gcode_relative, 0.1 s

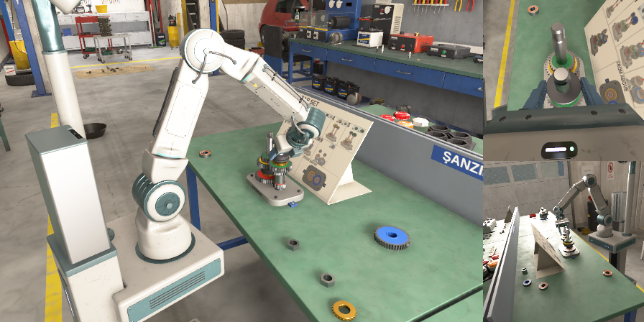R 501 -7 154, 18 68 -71, 97 -26 1, 59. Base. Camera -276 -767 644, 56 70 -43, 77 -63 -2

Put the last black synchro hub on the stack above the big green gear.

G91 G1 X0.3 Y0.3 Z-1.7 A0.0 B0.0 C0.0 S48.1
